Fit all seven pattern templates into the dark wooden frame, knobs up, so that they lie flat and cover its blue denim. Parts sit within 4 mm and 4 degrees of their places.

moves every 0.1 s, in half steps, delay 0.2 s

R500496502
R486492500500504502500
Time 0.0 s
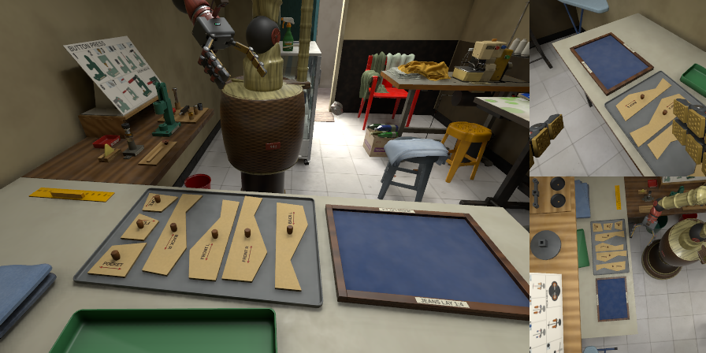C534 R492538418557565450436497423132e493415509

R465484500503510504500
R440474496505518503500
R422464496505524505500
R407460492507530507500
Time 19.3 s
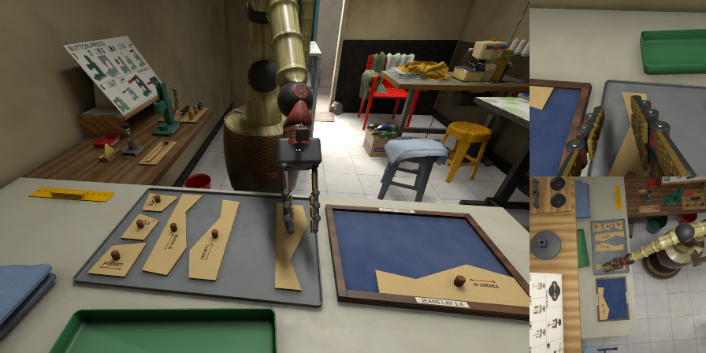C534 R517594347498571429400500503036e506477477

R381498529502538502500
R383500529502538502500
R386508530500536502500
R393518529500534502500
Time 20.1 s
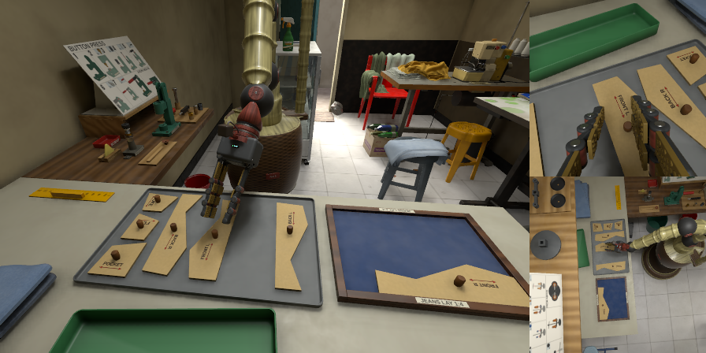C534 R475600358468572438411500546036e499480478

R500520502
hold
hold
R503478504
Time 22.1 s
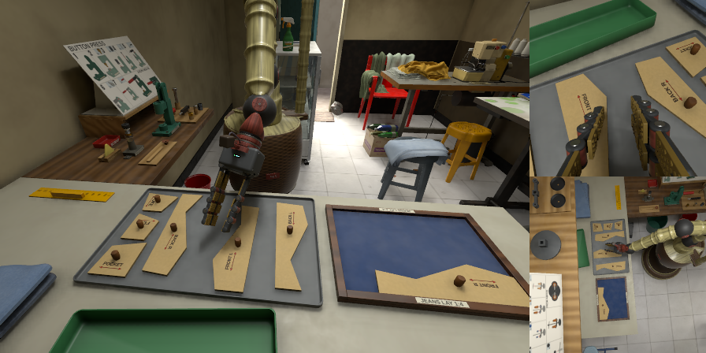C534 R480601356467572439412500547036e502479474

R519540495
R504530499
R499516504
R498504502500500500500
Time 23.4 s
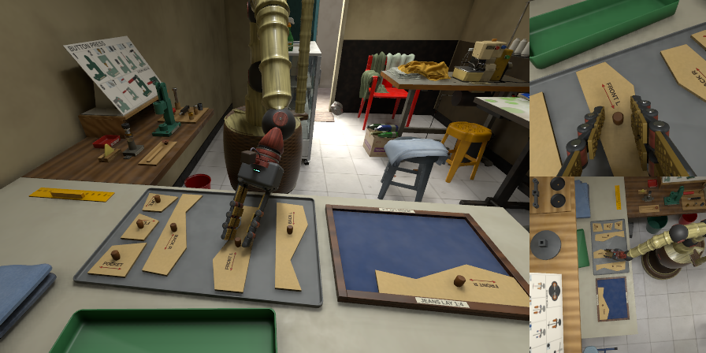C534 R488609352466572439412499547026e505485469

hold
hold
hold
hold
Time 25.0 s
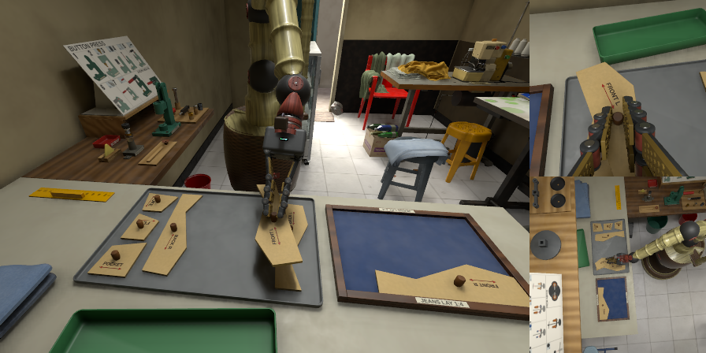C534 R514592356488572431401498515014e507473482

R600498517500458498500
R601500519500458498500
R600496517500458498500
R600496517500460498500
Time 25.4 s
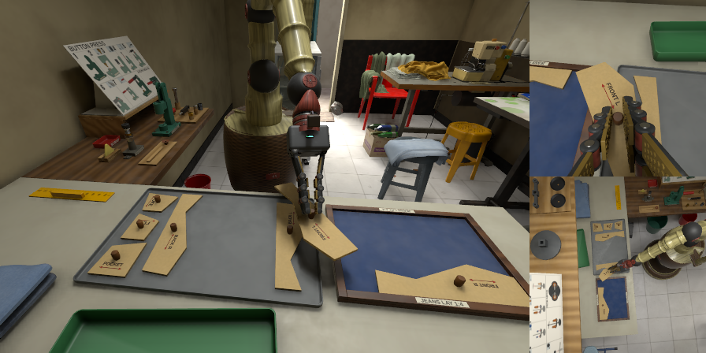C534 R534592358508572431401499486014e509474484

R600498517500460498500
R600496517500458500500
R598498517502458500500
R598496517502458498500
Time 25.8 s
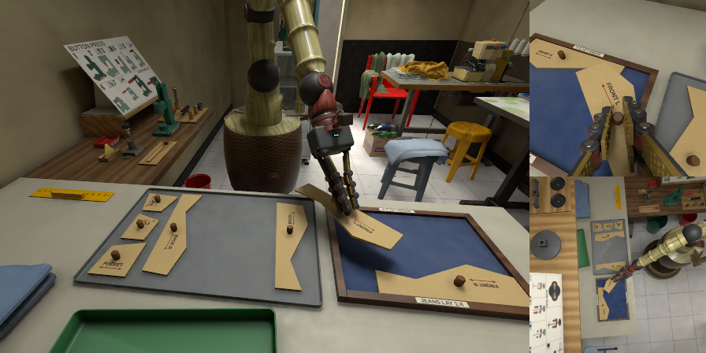C534 R557592362529572437410499457014e512475482

R598498517500458498500
R599496519500458498500
R599496519500458498500
R598496517500460498500
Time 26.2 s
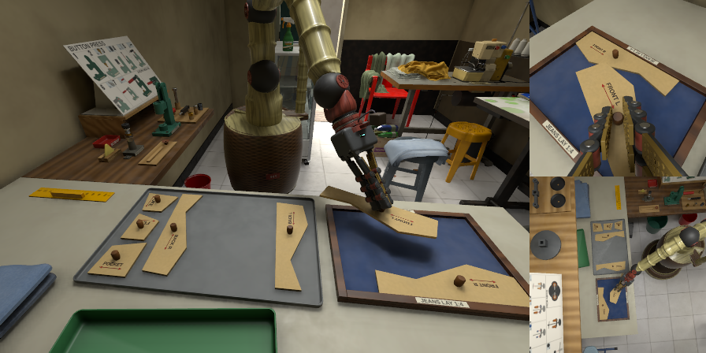C534 R575592364544572447424499436014e516476477

R592502516500462498500
R584512516500464498500
R563524513500472498500
R536532508500484498500
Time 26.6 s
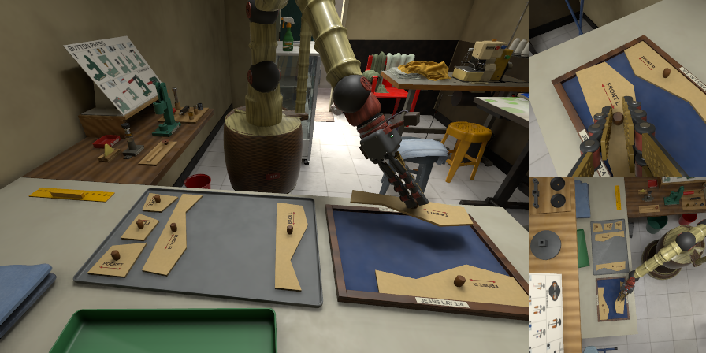C534 R597593368558572462446499416014e522479470

R515528505
R502514502500498500500
hold
hold
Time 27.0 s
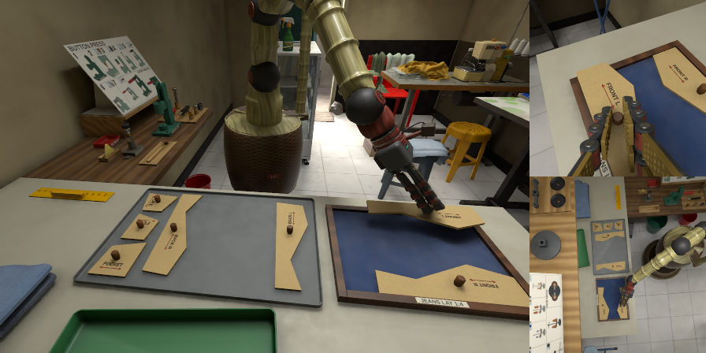C534 R602599369561572467452500412014e525484467

hold
R498510502
R498524502
R498524502
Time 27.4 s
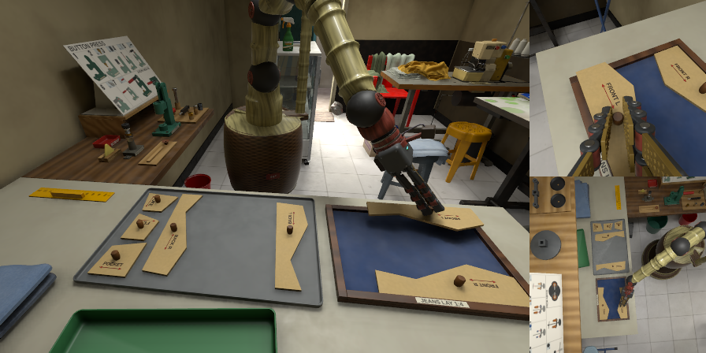C534 R602600368561572467452500412014e525484466

R498510500
R496506503
R496510503
R496516503
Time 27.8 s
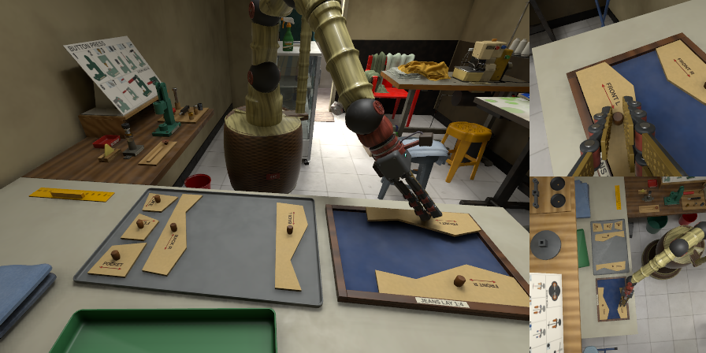C534 R602604368561572467452500412014e525487465

R498514500
R498508502
R498500502
hold
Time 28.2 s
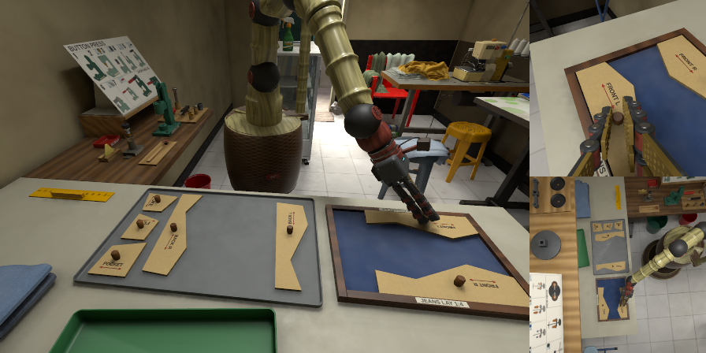C534 R602607368561572467452500412014e526489464

hold
hold
R501498504
R505498507
R505500507
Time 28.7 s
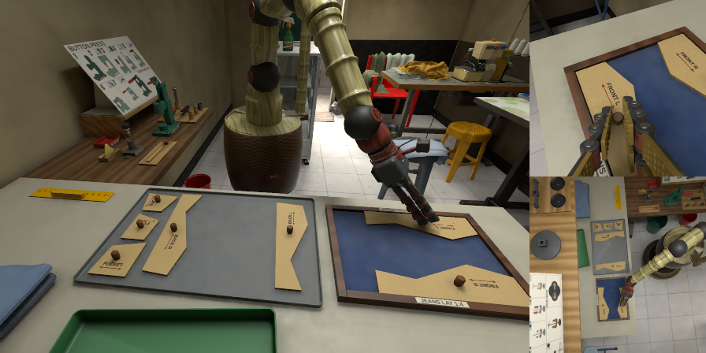C534 R602607368560572467452500412014e526489464

R503500504500500500513
R501500504
hold
hold
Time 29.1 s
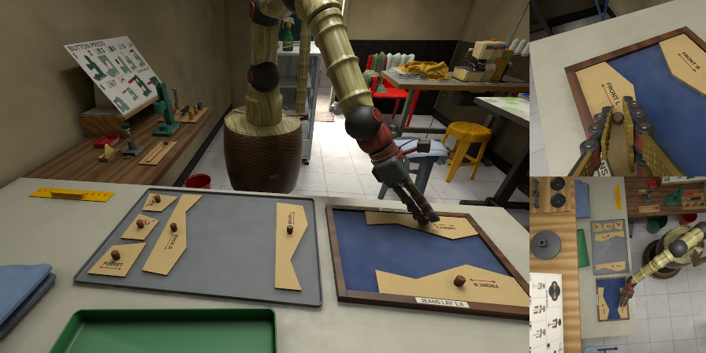C534 R603608369560572467452499412014e526489464

hold
hold
hold
hold
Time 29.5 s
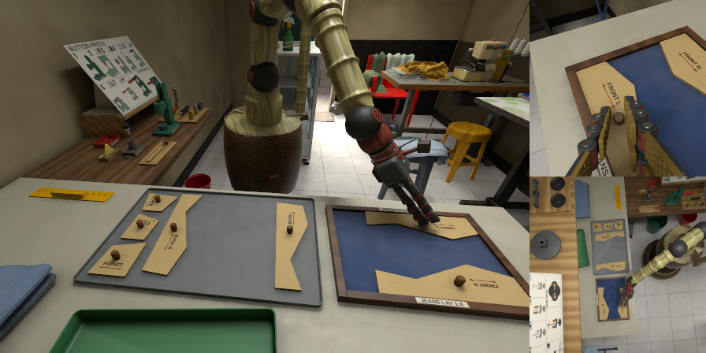C534 R604608369560573467452499412027e527489465

hold
hold
R498474500
R494452501500500500509
R476430500
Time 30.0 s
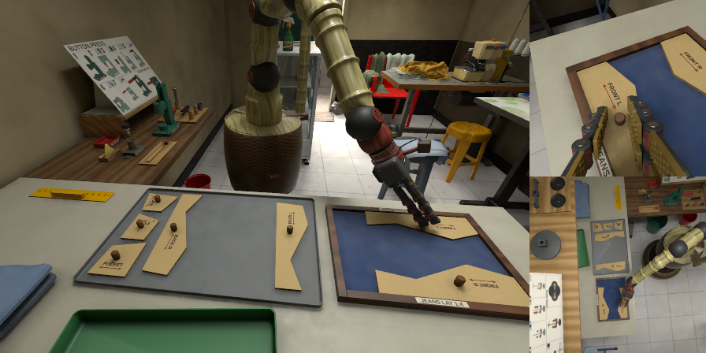C534 R603607369560573467452500412027e526489465

R449432501
R418450496500502498500
R396476496
R384496496502504500500
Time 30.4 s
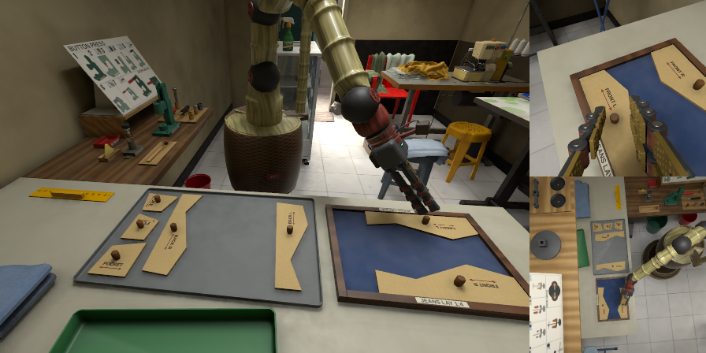C534 R592595369561572466452500413036e521480469

R383496494500504500500
R383498494
R384498496500502500500
R383498494500504500500
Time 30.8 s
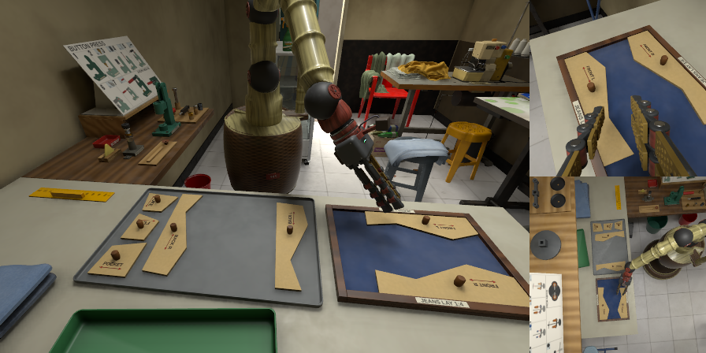C534 R569594368560572465450500413036e511478472

R383498494500504500500
R382498497500504500500
R381496495
R383498494500504500500
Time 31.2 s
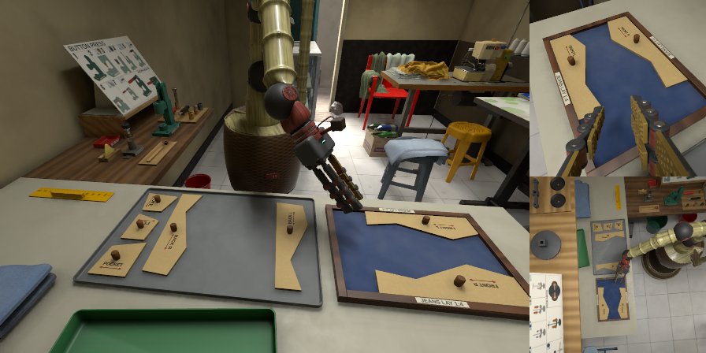C534 R549594367560571464448500415036e503478473

R383498494
R384498496500504500500
R383496494
R386498496500504500500
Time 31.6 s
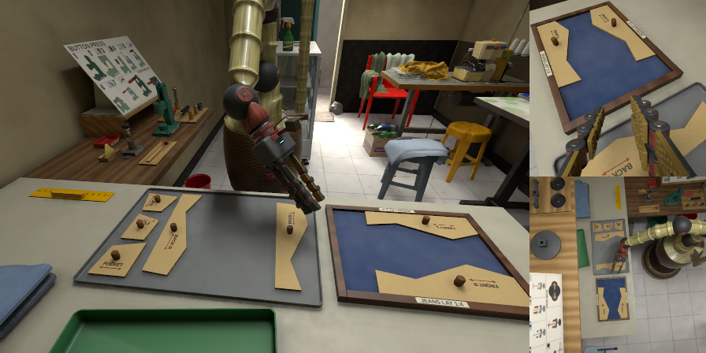C534 R522594366560571462446500416036e494478472

R385500494500504502500
R386498496500504502500
R384498496500504500500
R386498496498504500500
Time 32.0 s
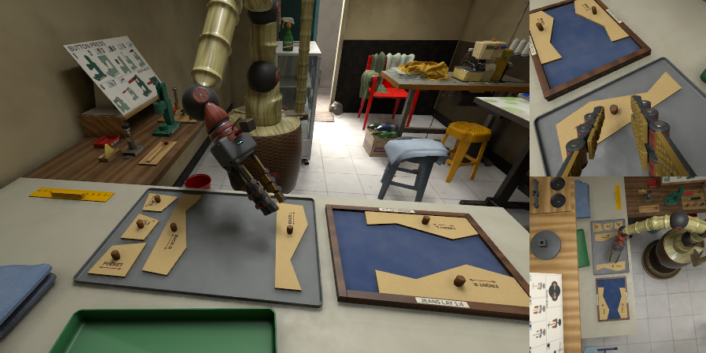C534 R499594365559571461444501417036e485479470

R386498496498504500500
R387496496
R388498498500504500500
R387496496
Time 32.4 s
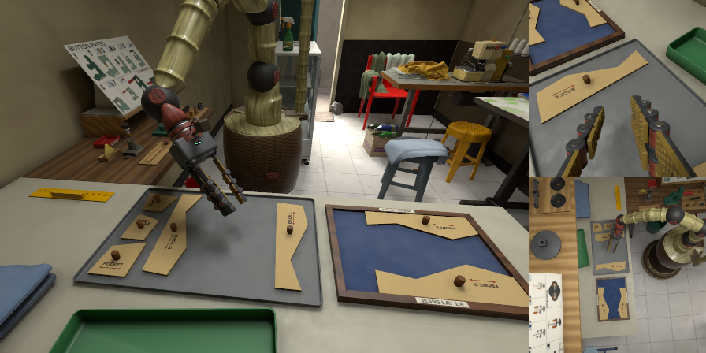C534 R478595365558570459442500418036e475481467

R387498496500504500500
R389506495
R400520497500504502500
R429540498
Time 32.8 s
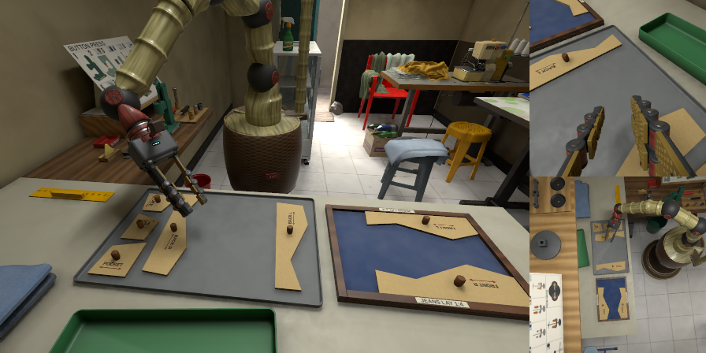C534 R453596363558570458441501420036e463486464

R462556501498502500500
R488556502
R500540502
R502518502
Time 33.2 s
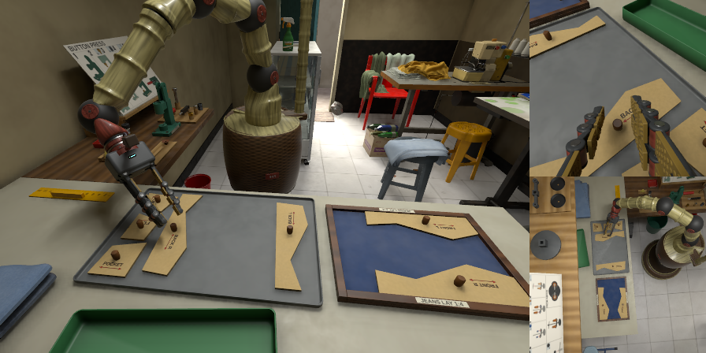C534 R445606363558569457440501420036e456494460

hold
Re510522508
hold
hold
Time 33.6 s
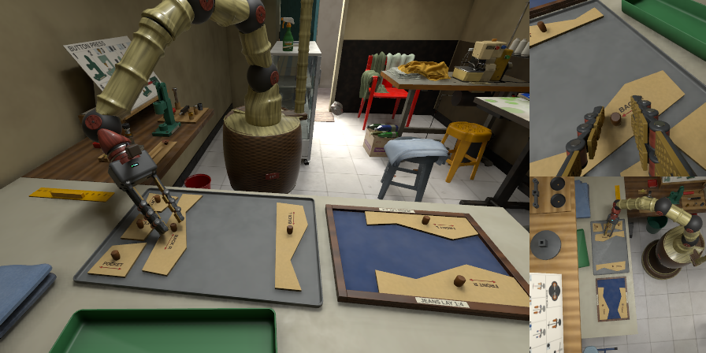C534 R445608363557570457440500420036e455496460

R502496502
hold
Re505512503
R505494503
hold
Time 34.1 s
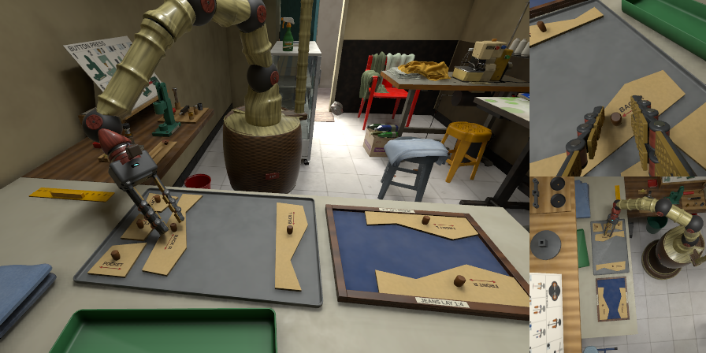C534 R445608363557570457440500420036e456496460

hold
hold
R503500504
R505502505500500500464
hold
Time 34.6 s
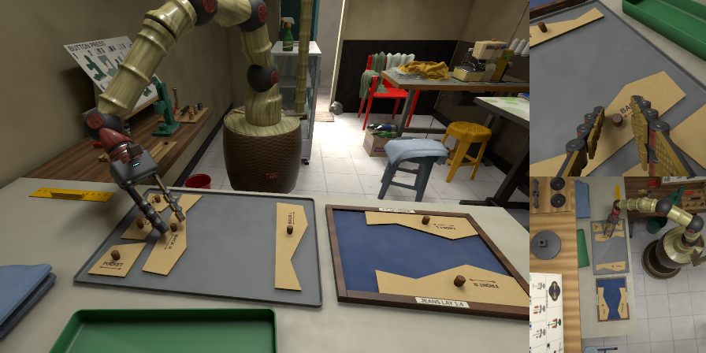C534 R445608363557570457440500420036e456497461

hold
hold
hold
hold
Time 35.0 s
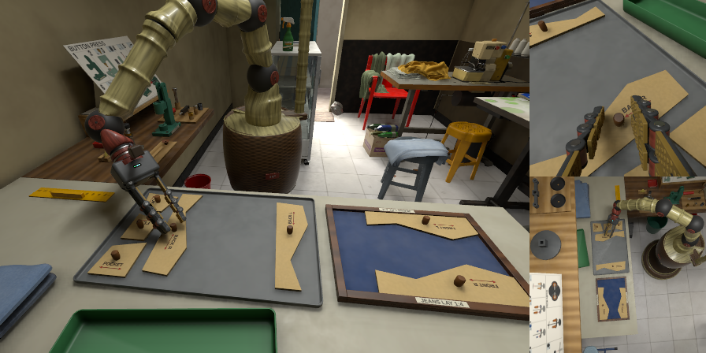C534 R446609364557570457440500420036e457497461

hold
hold
hold
hold
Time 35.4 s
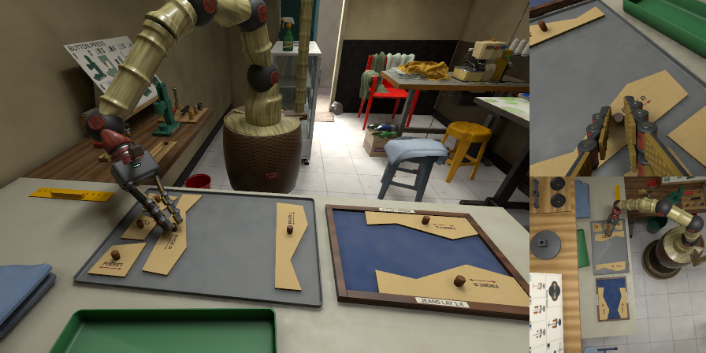C534 R446609364557570457440500420014e456497461

R500494502
R500476502
R502454502
R512430500500504500500
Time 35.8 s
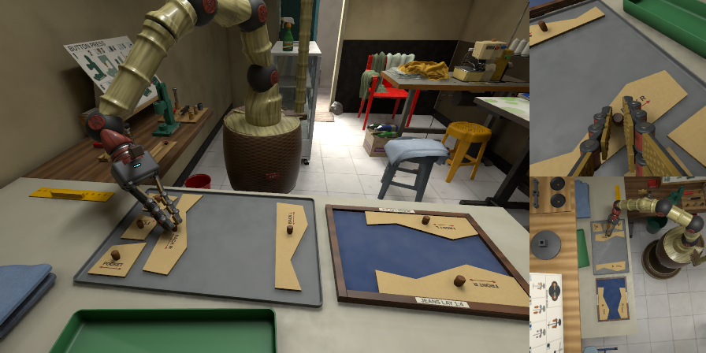C534 R446608364557570457440500420014e457496461

R528420499500508500500e533460525
R560432495500516500500e555454533
R590452490500524500500e569456536
R609474485500532500500e577460535
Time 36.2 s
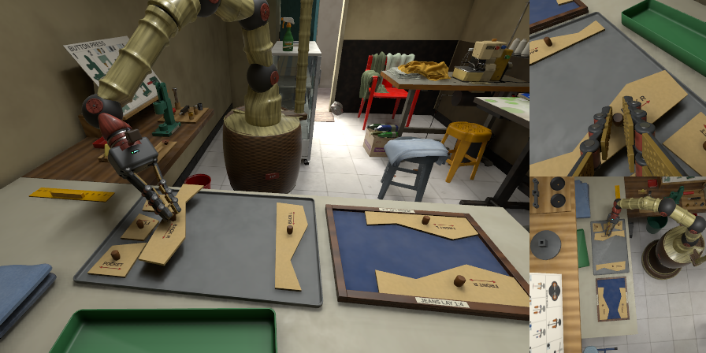C534 R449596363555570454436500423014e464487467

R613488484500534500500e577468535
R613496486500534498500e573476532
R611498486500534498500
R613496486500534500500
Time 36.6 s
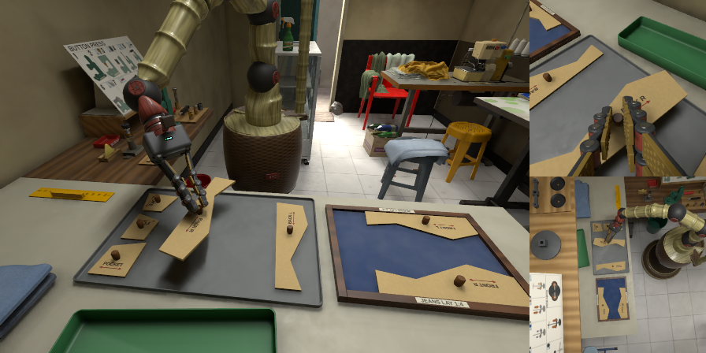C534 R471592359544570444421500439014e480480475

R614496488500534500500
R614496488498534500500
R614498488498532498500
R613496486500532498500
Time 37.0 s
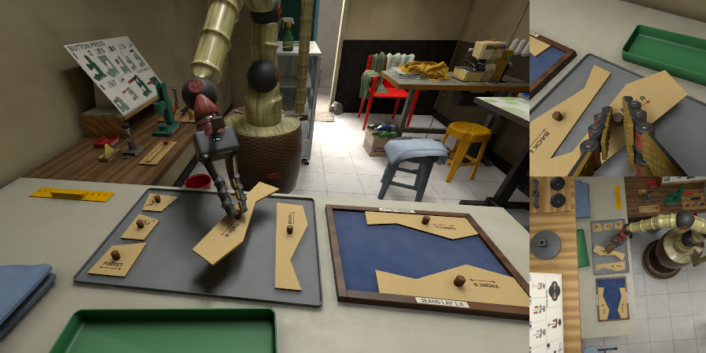C534 R493592356529570435408500460014e493477481

R613496486500534500500
R611496486500534500500
R612496488500532500500
R611494486500532498500
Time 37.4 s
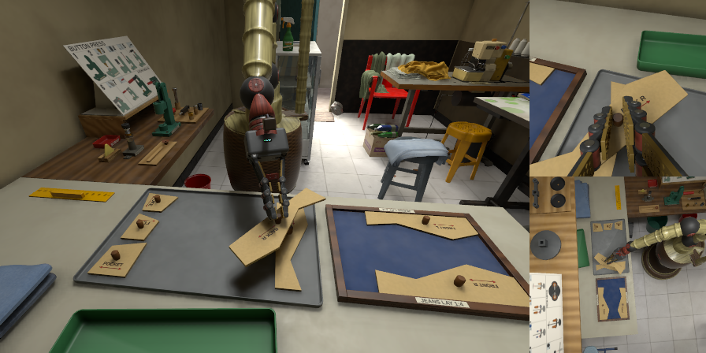C534 R516592353512570430401499483014e504478483

R611496484500534498500
R611496484498534498500
R611496486498532500500
R609496487498532500500
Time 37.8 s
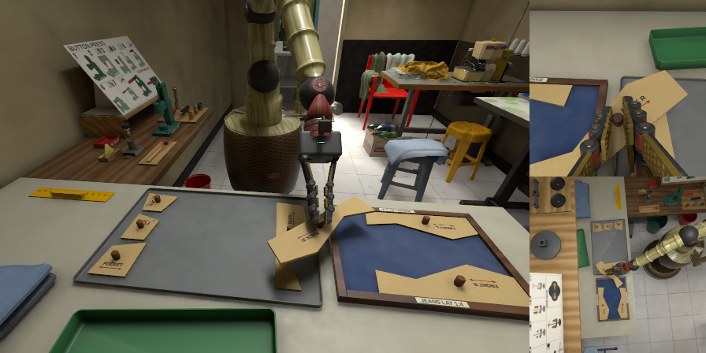C534 R539592349495570429400499507014e516481477

R609496487500532498500
R609496487500532498500
R609494487500532498500
R609496487498532498500
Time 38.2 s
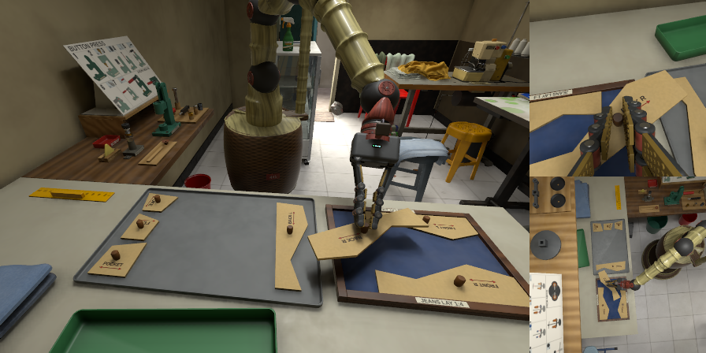C534 R562592346478570432405499530014e533487468

R605498487498532498500
R596508489498530500500
R580518492500524500500
R550530495500516500500
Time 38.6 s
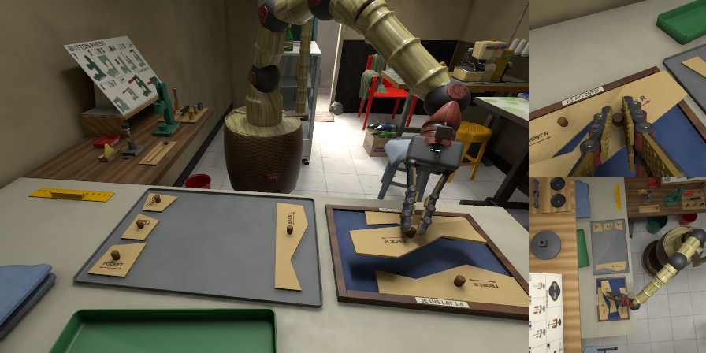C534 R586593343461570440416499554014e552499458

R524530498498508498500
R504518499
R498502500
hold
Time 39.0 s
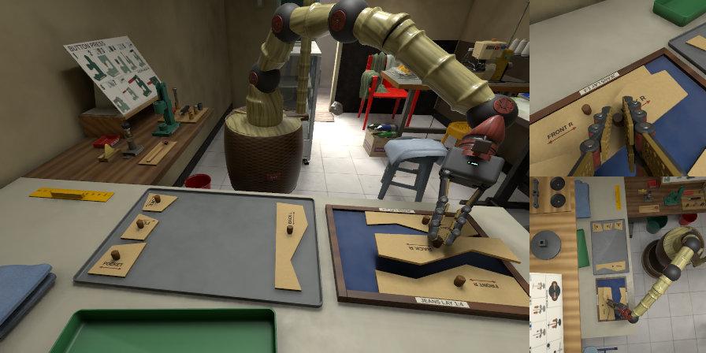C534 R594599342456569443420499560014e559508454

hold
hold
hold
hold
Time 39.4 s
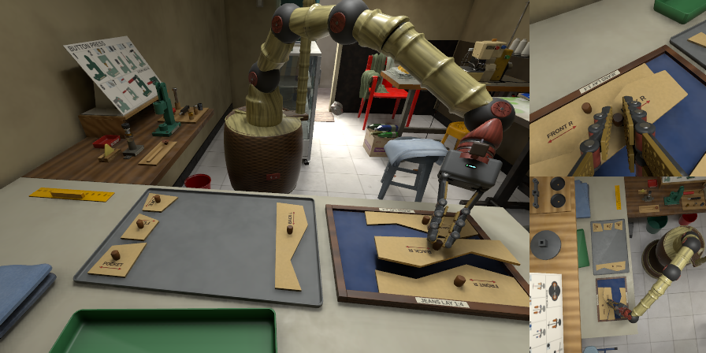C534 R594599342456569443420500560014e559508454

R494494501
hold
hold
R496496503
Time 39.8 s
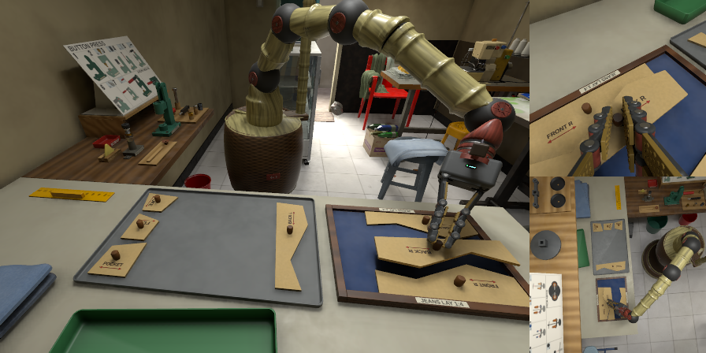C534 R593599342457569443420500560014e559508454

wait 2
R496510501
R494522501
R494522501
R498510500500500500500
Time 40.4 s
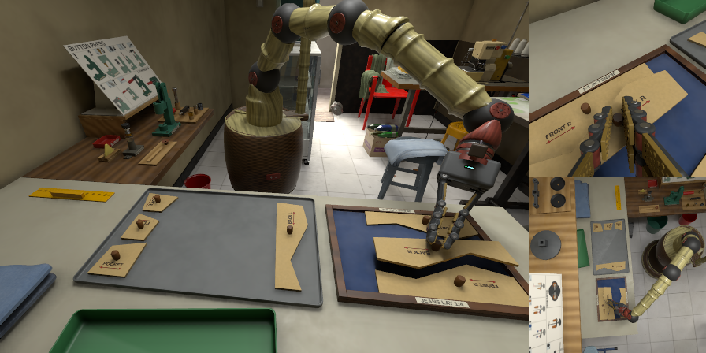C534 R593602342456569443420499560014e559509453

R498506502
R498510502
R496514503
R498514500
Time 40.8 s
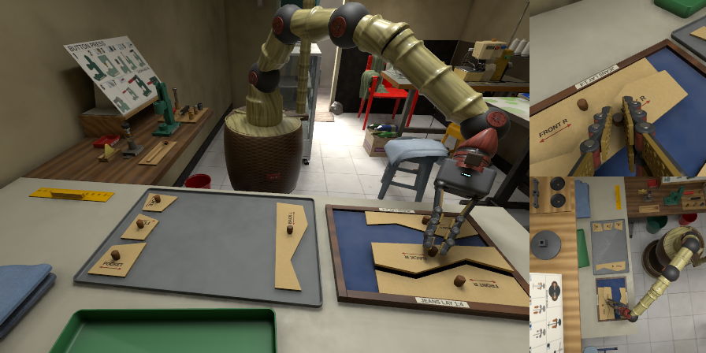C534 R593605342456569443420499560014e559510453

R500510498
R503504493
hold
R500498500500500500513
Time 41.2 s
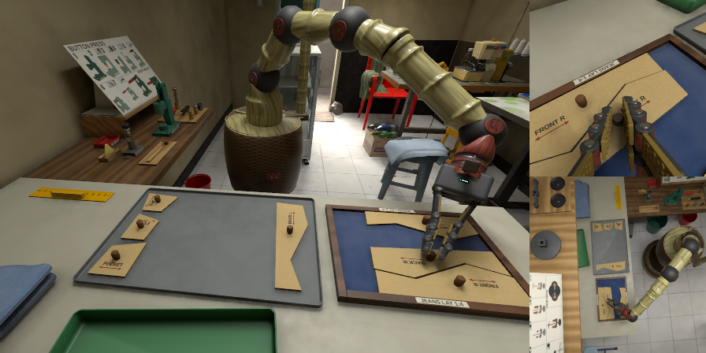C534 R593607341456569443420499560014e560513452

hold
hold
hold
hold
hold
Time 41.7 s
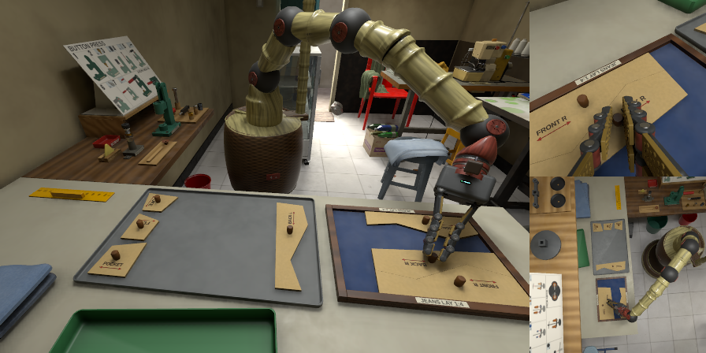C534 R594608341456569443420499560017e560513451

hold
hold
hold
hold
R498474500
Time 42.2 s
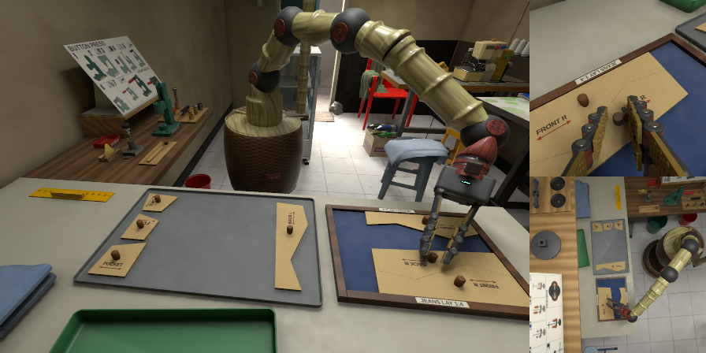C534 R594608341456569443420499560027e560513451

R494450501500500498509
R475430507
R450430517
R419450525502498500500
R400476530
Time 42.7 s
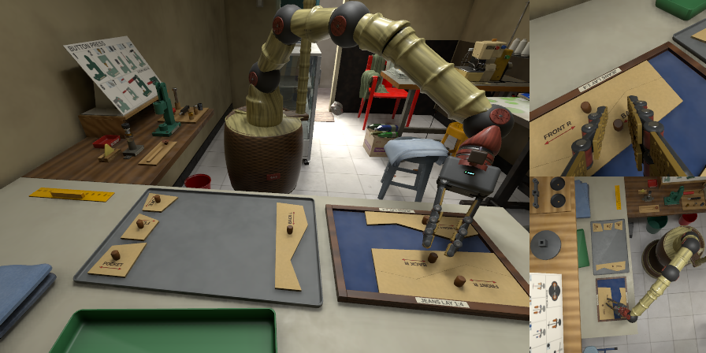C534 R591599341457570443420500560027e556504455

R388494532502498500500
R388498532500498500500
R388496532500498502500
R388498534502498502500
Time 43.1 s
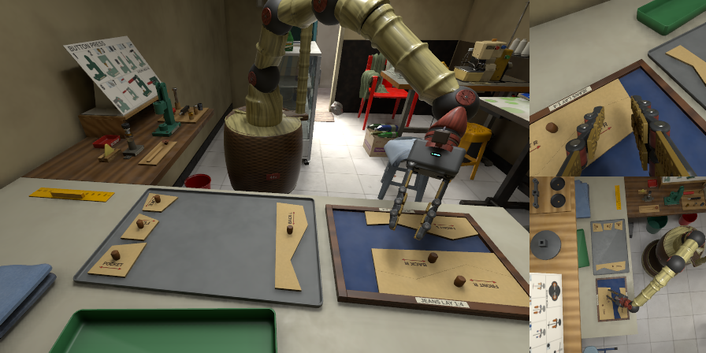C534 R568594348459570442419500558036e543492462

R388496532502498500500
R386496534502498500500
R388496534502498500500
R388498534502498502500
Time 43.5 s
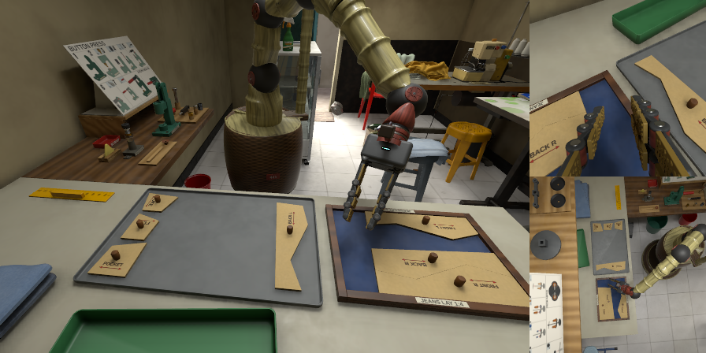C534 R549594354460571442417500556036e530484469

R390506532500498502500
R398520530500498500500
R427542521
R458556514
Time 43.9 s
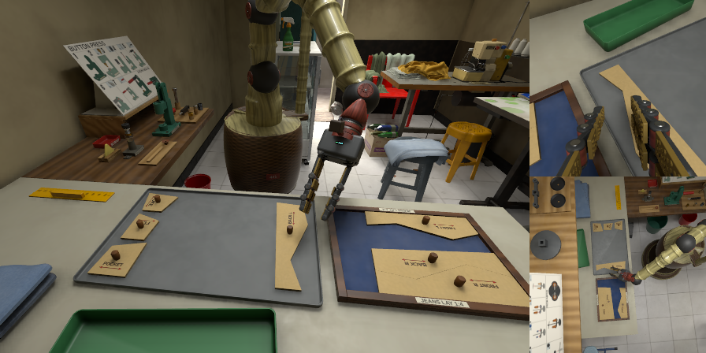C534 R527595360461571441416499554036e519480476

R485556505
R496540501500500502500
R498520502
hold
